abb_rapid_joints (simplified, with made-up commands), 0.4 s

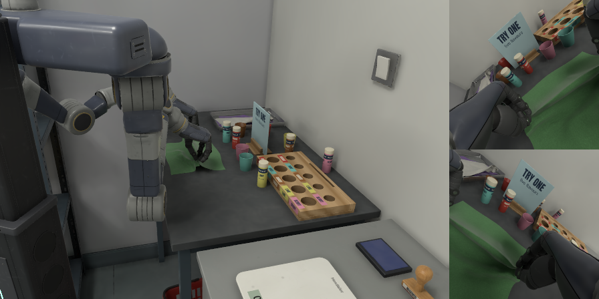R joints -31 8 13 112 -42 -98 60, 437 -218 912, 10 -6 -99, 57 -82 10, 0, tips 15 33 124, 21 46 124, 4 45 124, -12 47 122, -28 49 109. L joints -18 55 -10 42 38 -66 -43, 606 -117 910, -1 -9 -100, -43 90 -8, 0, tips 15 -41 123, 21 -52 125, 4 -50 124, -13 -47 122, -28 -50 110. Torso joints 623. Base. Camera -564 -559 1451, 87 22 -44, 26 -96 3
T_ROB_R: MoveAbsJ [-30.6,7.5,12.6,111.5,-42.0,-97.9,60.0], v10, fine, tool0;
T_ROB_R: g_MoveTo 0.0;
T_ROB_R: Set_thumb [15.3,33.3,124.3];
T_ROB_R: Set_index [20.6,45.5,123.9];
T_ROB_R: Set_middle [4.1,44.8,124.0];
T_ROB_R: Set_ring [-12.4,46.9,121.6];
T_ROB_R: Set_little [-28.1,49.3,109.4];
T_ROB_L: MoveAbsJ [-18.4,54.7,-10.0,42.4,37.6,-66.2,-43.2], v10, fine, tool0;
T_ROB_L: g_MoveTo 0.0;
T_ROB_L: Set_thumb [15.0,-40.6,123.1];
T_ROB_L: Set_index [20.8,-51.7,125.4];
T_ROB_L: Set_middle [4.1,-50.1,124.4];
T_ROB_L: Set_ring [-12.7,-47.1,121.8];
T_ROB_L: Set_little [-28.0,-49.6,109.5];
Set_torso [622.8];
Set_base [0.0,0.0,0.0];

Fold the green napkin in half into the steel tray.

T_ROB_R: MoveAbsJ [-30.6,7.6,12.5,111.7,-42.2,-98.1,59.9], v10, fine, tool0;
T_ROB_R: Set_thumb [16.1,44.6,121.1];
T_ROB_R: Set_index [20.0,40.8,122.4];
T_ROB_R: Set_middle [4.2,43.7,123.4];
T_ROB_R: Set_ring [-12.4,47.4,121.5];
T_ROB_R: Set_little [-27.9,50.0,109.4];
T_ROB_L: MoveAbsJ [-18.3,54.9,-9.8,42.5,37.9,-66.6,-43.2], v10, fine, tool0;
T_ROB_L: Set_thumb [16.1,-48.1,120.4];
T_ROB_L: Set_index [20.1,-44.6,123.3];
T_ROB_L: Set_middle [4.3,-48.8,123.8];
T_ROB_L: Set_ring [-12.8,-47.7,121.1];
T_ROB_L: Set_little [-27.9,-49.6,109.5];
